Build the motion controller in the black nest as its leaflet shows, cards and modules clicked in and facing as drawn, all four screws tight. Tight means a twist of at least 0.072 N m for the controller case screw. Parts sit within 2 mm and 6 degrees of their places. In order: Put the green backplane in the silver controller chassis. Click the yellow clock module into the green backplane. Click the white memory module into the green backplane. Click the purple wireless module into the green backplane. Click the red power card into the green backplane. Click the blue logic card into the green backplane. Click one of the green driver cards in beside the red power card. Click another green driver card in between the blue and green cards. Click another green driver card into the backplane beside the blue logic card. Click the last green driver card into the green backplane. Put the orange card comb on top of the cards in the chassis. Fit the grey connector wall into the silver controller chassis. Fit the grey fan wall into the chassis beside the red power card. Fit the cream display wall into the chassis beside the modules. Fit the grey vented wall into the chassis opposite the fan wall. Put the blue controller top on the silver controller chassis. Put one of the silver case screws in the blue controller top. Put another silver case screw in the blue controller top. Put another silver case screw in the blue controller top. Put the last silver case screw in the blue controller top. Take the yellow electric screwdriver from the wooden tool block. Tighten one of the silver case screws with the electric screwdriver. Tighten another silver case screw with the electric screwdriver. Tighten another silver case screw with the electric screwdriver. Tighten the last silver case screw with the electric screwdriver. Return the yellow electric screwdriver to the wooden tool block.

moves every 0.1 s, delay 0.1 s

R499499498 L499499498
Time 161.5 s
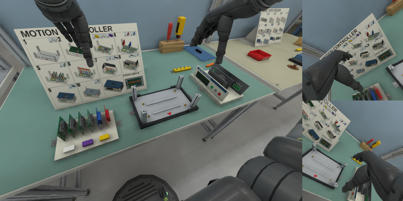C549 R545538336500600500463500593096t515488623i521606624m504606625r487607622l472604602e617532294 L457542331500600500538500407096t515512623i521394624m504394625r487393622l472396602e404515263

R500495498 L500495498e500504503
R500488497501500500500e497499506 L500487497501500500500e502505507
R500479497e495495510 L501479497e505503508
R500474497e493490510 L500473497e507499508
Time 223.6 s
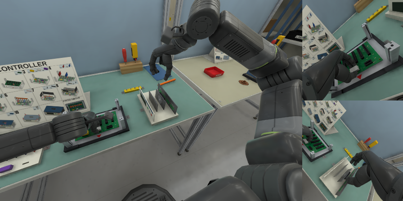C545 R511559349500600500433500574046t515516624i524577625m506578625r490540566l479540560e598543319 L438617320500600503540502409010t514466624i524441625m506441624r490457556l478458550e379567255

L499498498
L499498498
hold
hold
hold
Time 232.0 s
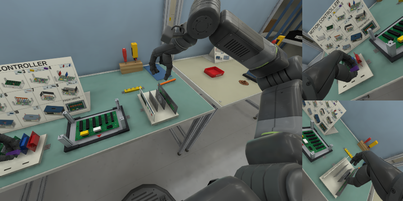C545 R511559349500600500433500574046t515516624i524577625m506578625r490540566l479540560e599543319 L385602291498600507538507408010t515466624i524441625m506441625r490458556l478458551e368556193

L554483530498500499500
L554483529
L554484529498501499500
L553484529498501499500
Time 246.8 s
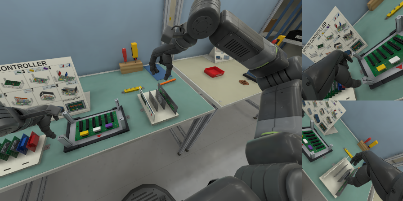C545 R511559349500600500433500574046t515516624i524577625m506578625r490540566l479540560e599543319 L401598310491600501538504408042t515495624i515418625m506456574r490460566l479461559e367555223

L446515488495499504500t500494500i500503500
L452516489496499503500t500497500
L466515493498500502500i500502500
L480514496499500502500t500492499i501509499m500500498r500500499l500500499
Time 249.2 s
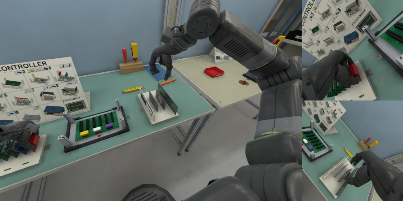C545 R511559349500600500433500574046t515516624i524577625m506578625r490540566l479540560e599543319 L379614305486599494538500408032t515486625i515421625m506456574r490460567l479461560e366559211

Lt500494500i500505500
Lt500494500
Lt500495500i500505500
Lt500496500i500505500
Lt500496500
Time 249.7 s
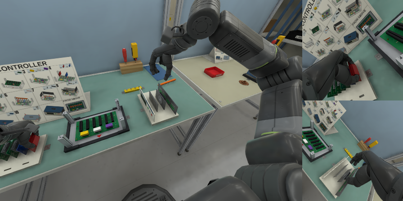C545 R511559349500600500433500574046t515516624i524577625m506578625r490540566l479540560e599543319 L379614305486599494538500408023t515480625i515426625m506456574r490460567l479461560e366559211

Lt500496499i500504499r500500499
Lt501485497i502515497m500500497r500500497l500500498
Lt502475493i503525493l501500497
Lt502472491i503527491m500500497r500500497
L501498500t502471491i503528491m500500497r500500497l501499497
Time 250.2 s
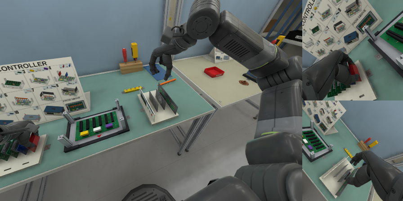C545 R511559349500600500433500574046t515516624i524577625m506578625r490540566l479540560e599543319 L379614305486599494538500408020t515477624i515428625m506456571r490460563l479461557e366559211

L501494500m500500497
L501489500m500500497r500500497l500500498
L500487499m500500497r500500497l500500498
L500487499
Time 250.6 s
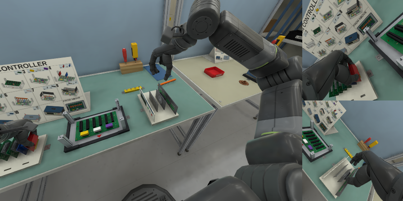C545 R511559349500600500433500574046t515516624i524577625m506578625r490540566l479540560e599543319 L379611305486599494538500408020t515477624i514428625m506456567r491460560l479460554e366558211

Lm500500497r499499497l500499498
hold
hold
L501490500m500499498r500499499l500499498
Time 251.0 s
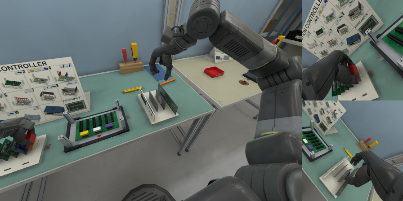C545 R511559349500600500433500574046t515516624i524577625m506578625r490540566l479540560e599543319 L379609305486599494538500408020t515477624i514428625m506456565r490459557l478459552e366558211

L504480502
L515471508499501500500e500489515
L527467514498500499500r500499499
L539463521498500498500
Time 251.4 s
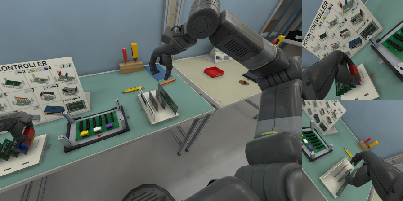C545 R511559349500600500433500574046t515516624i524577625m506578625r490540566l479540560e599543319 L385599308487599493538499408020t515477624i514428625m506455563r490458556l478459551e366554217

L545464525498500497500
L547466526498500497500
L548468527498500497500e515482551
L548478526498500497500e518483548
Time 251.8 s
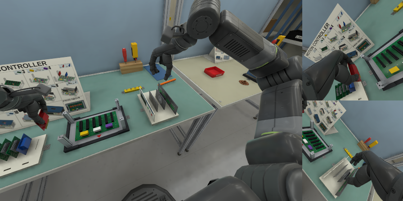C545 R511559349500600500433500574046t515516624i524577625m506578625r490540566l479540560e599543319 L403585319491599491538495408020t515477624i514428625m506455563r490458556l478458551e370548237

L546491524499500497500e520491545
L533515517499500498500e513504529
L518536509e506515515
L507546503500500499500e501520505
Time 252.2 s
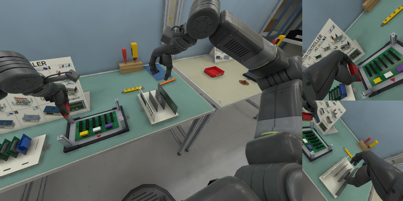C545 R511559349500600500433500574046t515516624i524577625m506578625r490540566l479540560e598543319 L417590326494599489538492408020t515477624i514428625m506455563r490458556l478458551e376548250

L501545499
L500534498
L500523498
L500511499
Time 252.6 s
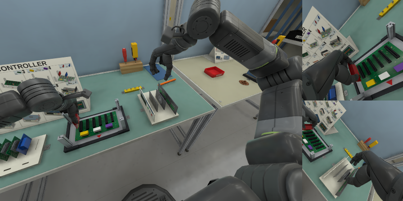C545 R511559349500600500433500574046t515516624i524577625m506578625r490540566l479540560e599543319 L418605327494599489538492408020t515477624i514428625m506455563r490458556l478458551e376555251

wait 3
L500499499
hold
L499499499
L499499498
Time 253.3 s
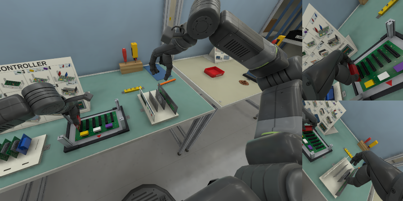C545 R511559349500600500433500574046t515516624i524577625m506578625r490540566l479540560e599543319 L418606327494599489538492408020t515477624i514428625m506455563r490458556l478458551e376556251

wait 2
L500499499
hold
Lt501472491i505528491r500499500
L500500499
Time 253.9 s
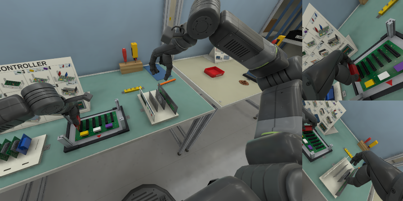C545 R511559349500600500433500574046t515516624i524577625m506578625r490540566l479540560e599543319 L418606326494599489538492408020t515477624i514428625m506455563r490458556l478458551e376556250

L500501499
L500501499501500500500
L500501499
L500501500t505472491
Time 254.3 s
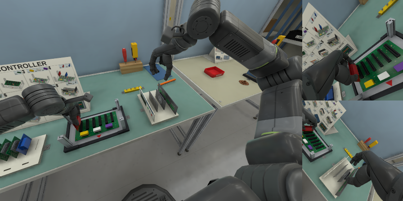C545 R511559349500600500433500574046t515516624i524577625m506578625r490540566l479540560e599543319 L418607327494599490538492408020t512477624i516428625m506455563r490457556l478458551e376557250

L499501500
L499502501
L499502501501500500500
L500502499502500501500
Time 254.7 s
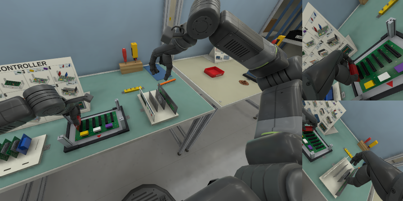C545 R511559349500600500433500574046t515516624i524577625m506578625r490540566l479540560e598543319 L418608327494599490538493408020t514477624i516428625m506455563r490457556l478458551e376557251

L500503497504500502500
L500504496505500502500
L500504496
hold
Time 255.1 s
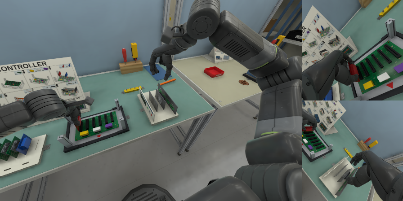C545 R511559349500600500433500574046t515516624i524577625m506578625r490540566l479540560e598543319 L418608327492600496538499407020t514477624i516429625m506455563r490457556l478458551e375558249

L499503498500500500500
hold
Lt505471491
L499502498
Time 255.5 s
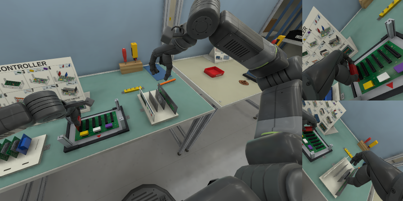C545 R511559349500600500433500574046t515516624i524577625m506578625r490540566l479540560e598543319 L418608327492600496538500407020t514477624i516429625m506455563r490457556l478458551e375558249

L499499498
L499495498499500500500
L499494499496500499500
L500494500494500497500
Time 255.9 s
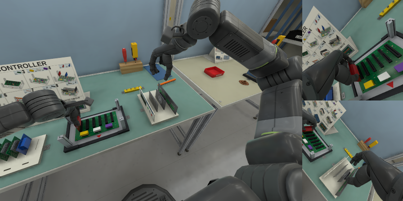C545 R511559349500600500433500574046t515516624i524577625m506578625r490540566l479540560e599543319 L418607326492599494538497407020t516477624i516429625m506455563r490457556l478458551e375557249

L500496500495500497500
hold
hold
L499499499501499501500
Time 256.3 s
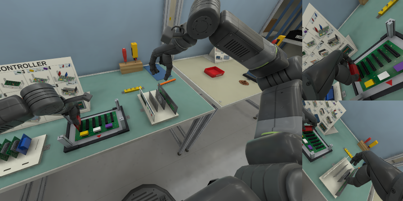C545 R511559349500600500433500574046t515516624i524577625m506578625r490540566l479540560e599543319 L418606326495599489537492408020t516477624i516429625m506455563r490457556l478458551e376557250

L499500499501498502500
L499501498
L500502498e500497500
L499502499
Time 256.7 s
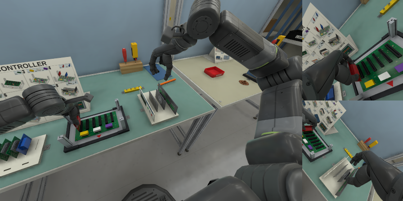C545 R511559349500600500433500574046t515516624i524577625m506578625r490540566l479540560e599543319 L418607326493599490539493408020t516477624i516429625m506455563r490457556l478458551e376556250

L499501500
L499501501
L499501502
L500501500502500501500
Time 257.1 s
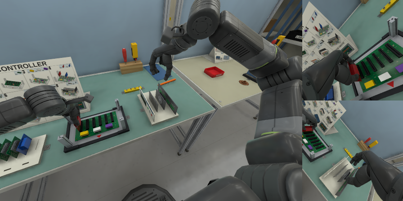C545 R511559349500600500433500574046t515516624i524577625m506578625r490540566l479540560e599543319 L417608327493599490539493408020t516477624i516429625m506455563r490457556l478458551e376556251

L501501498504500501500
L501501496505500502500
L501501496505500502500
L501501497
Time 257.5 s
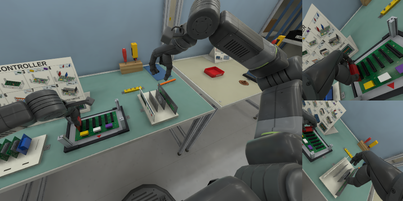C545 R511559349500600500433500574046t515516624i524577625m506578625r490540566l479540560e599543319 L417609327491599496539500408020t516477624i516429625m506455563r490457556l478458551e375558249

hold
L500499499
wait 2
L500501499
L499504499
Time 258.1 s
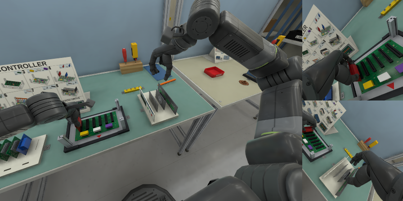C545 R511559349500600500433500574046t515516624i524577625m506578625r490540566l479540560e599543319 L418609326490599497539501408020t516477624i516429625m506455563r490457556l478458551e375558249

L499507498
L499509498
L498511498
L498511498
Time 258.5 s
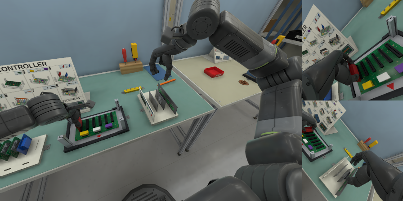C544 R511559349500600500433500574046t515516624i524577625m506578625r490540566l479540560e598543319 L417610327490600498539502408020t515477624i516429625m506455563r490457556l478458551e375559249

L498511498t502472491
hold
L498508498
L499505498
L499502498
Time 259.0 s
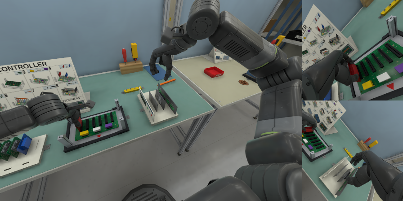C544 R511559349500600500433500574046t515516624i524577625m506578625r490540566l479540560e598543319 L417610327490600497539501408020t515477624i516428625m506455563r490457556l478458551e375559249

L499500498
hold
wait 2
Lt501485497i501515497
Lt500501500i500501500
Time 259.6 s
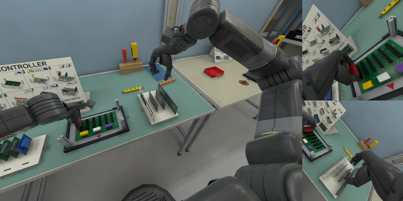C545 R511559349500600500433500574046t515516624i524577625m506578625r490540566l479540560e598543319 L418610327491599497539501408021t515477624i515428625m506455563r490457556l478458551e375559249

Li500499500
Lt500501500i500499500
Lt500502500i500499500
Lt500503500i501498500
Lt500507500i500495500m500501504r500502503l500501503
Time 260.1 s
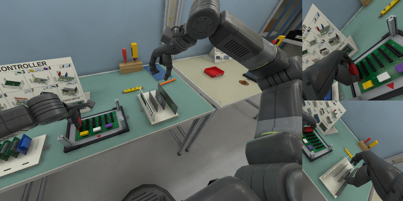C545 R511559349500600500433500574046t515516624i524577625m506578625r490540566l479540560e599543319 L418610326491599496539500408024t515480624i515425625m506455563r490457556l478458551e375559249

Li500495500m500502507r500503504
Lt499506500i499498500m500502507r500502506l501502506
Lm500500506l500501504
L500493499m500499504l500500502
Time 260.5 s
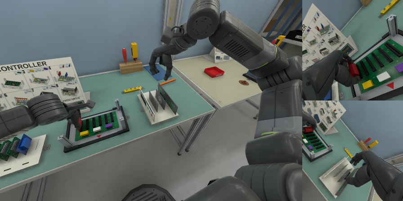C545 R511559349500600500433500574046t515516624i524577625m506578625r490540566l479540560e599543319 L418610326491599496539500408031t516486624i515421625m506458570r490460561l479460556e375559249

L500484499t499501500i500501500m500499503r500500502l500500502
L498474498t499499500r500500503l501501503
L495466497t500493499i500506499r500500502l501500502e497482495
L486466492t500494500i500505500
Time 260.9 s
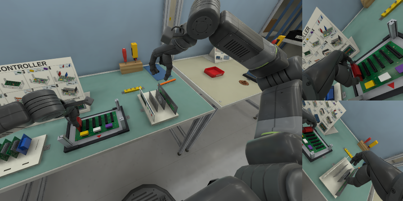C545 R511559349500600500433500574046t515516624i524577625m506578625r490540566l479540560e599543319 L417603326491599496539500408032t515486624i515422625m506456574r490460565l479461559e375554248

L475476485499500501500t500497500i500501500
L462491478t500503500i500496500r500500501l500500501
L451506474499501501500t500504500i500495500
L445516470499501501500
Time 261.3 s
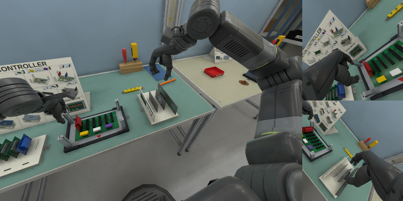C545 R511560349500600500433500574046t515516624i524577625m506578625r490540566l479540560e598543319 L405595320489599496539500408028t515483624i515424625m506456574r490460566l479461559e369553234

L444520469i500498500e489507445
L447520470500500502500e493504448
L451518473500500502500
L460514478
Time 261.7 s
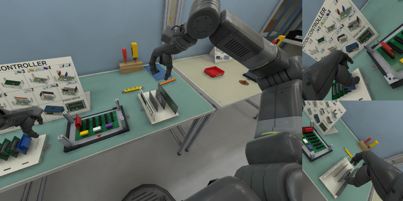C545 R511559349500600500433500574046t515516624i524577625m506578625r490540566l479540560e599543319 L383603308487599495538500408032t515485624i515421625m506456574r490460566l479461560e366555213

L472511484499500501500
L484506491
L494502496
hold
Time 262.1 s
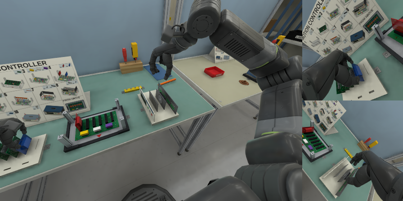C545 R511559349500600500433500574046t515516624i524577625m506578625r490540566l479540560e599543319 L372607302487599494538500408032t515485624i515421625m506456574r490460566l479461560e366556206

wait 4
L501499500
hold
L501499500
hold
hold
L501505500
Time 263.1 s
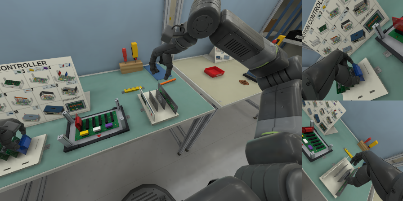C545 R511559349500600500433500574046t515516624i524577625m506578625r490540566l479540560e599543319 L372608302486599494538500408032t515485624i515421625m506456574r490460566l479461560e366556206

L500512500500500501500
L500515500
L500512500
L501506500
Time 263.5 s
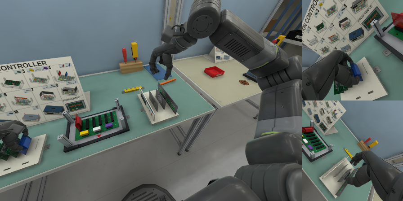C545 R511559349500600500433500574046t515516624i524577625m506578625r490540566l479540560e599543319 L372612302486599494538500408032t515485624i515421625m506456574r490460566l479461560e366557207

hold
hold
Lt500497500i500503500
Lt500495500i500505500
Lt500495500
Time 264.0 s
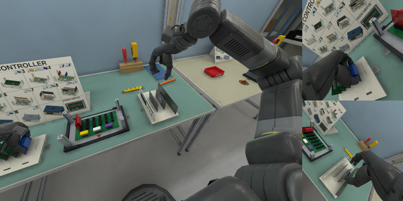C545 R511559349500600500433500574046t515516624i524577625m506578625r490540566l479540560e599543319 L372614302486599494538500408030t515484624i515422625m506456574r490460566l479461560e366557207

Lt500496500i500504500
Lt500496500i500504500
Li500504500
Lt500501500i500501500
Lt500490498i501510498m500500499r500500499l500500499
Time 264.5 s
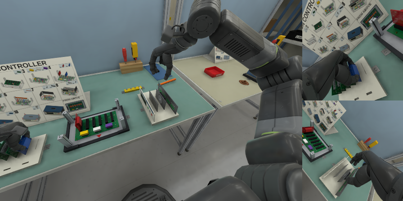C545 R511559349500600500433500574046t515516624i524577625m506578625r490540566l479540560e599543319 L372613302486599494538500408022t515479624i515428625m506456574r490460566l479461560e366557207

Lt501479495i502520495m500500497r500500497l500500497
Lt502472492i503527492l501500497
Lm500500497r500500497
L501494500t503472491i505528491m500500497r500500497l501499498
L501489500i505527491m500500497l500500498
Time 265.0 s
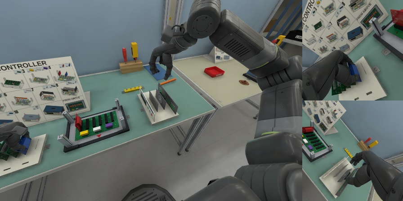C545 R511559349500600500433500574046t515516624i524577625m506578625r490540566l479540560e599543319 L372613302486599494538500408020t515478624i515429625m507456570r490460562l479460556e366557207

L500486500m500500497r500500497l500500498
L501488499i502528491m500500497r500500497l500500498
L501492499
Lm500500497r500499498l500499498
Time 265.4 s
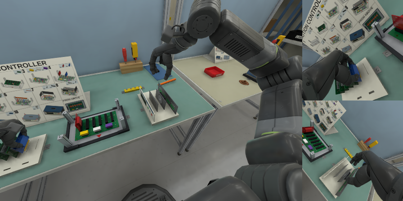C545 R511559349500600500433500574046t515516624i524577625m506578625r490540566l479540560e599543319 L372609302486599494538500408020t516477624i514429625m507456566r491460559l479460554e366556206

hold
hold
L500490500t502473492m500499499r499499498l500499499
L503479501
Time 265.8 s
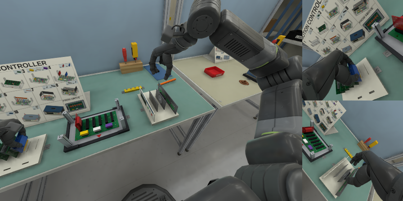C545 R511559349500600500433500574046t515516624i524577625m506578625r490540566l479540560e599543319 L372607302486599494538500408020t516477624i514429625m507456564r490459557l479459552e366556207

L514469506
L528465513499501499500r500498499l500500499e499488522
L542467520
L551472525499501499500
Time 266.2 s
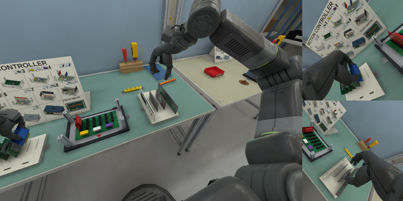C545 R511559349500600500433500574046t515516624i524577625m506578625r490540566l479540560e599543319 L382594307486599494538499407020t515477624i514429625m507455563r490457556l478458551e366552215

L556477528499501498500
L556479528498500498500
L556479528498500498500e517485557
L557479527e522484556
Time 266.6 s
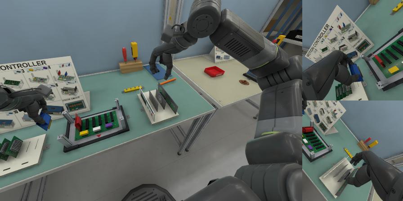C545 R511559349500600500433500574046t515516624i524577625m506578625r490540566l479540560e599543319 L405586319489599491537496407020t515478624i514429625m507455563r490457555l478458551e371547238

L556479527499501498500e527483554
L556483526e530486551
L554491526500501498500e532490547
L550504524500500498500e532495541
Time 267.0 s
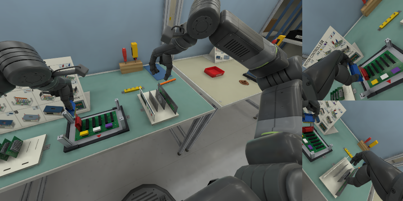C545 R511559349500600500433500574046t515516624i524577625m506578625r490540566l479540560e598543319 L428579330491599490536494407020t515478624i514429625m507455563r490457555l478458551e383541259

L535524516e523507529
L521538509500500499500
L507549502
L501546500t501472492
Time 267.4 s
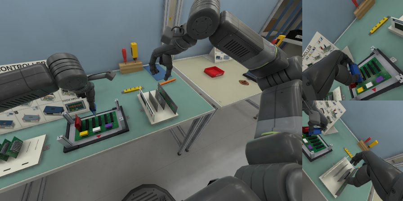C545 R511559349500600500433500574046t515516624i524577625m506578625r490540566l479540560e598543319 L439594335492599489536493407020t515478624i514429625m507455563r490457555l478458551e389548268

L499537498
L500525498
L500512499
hold
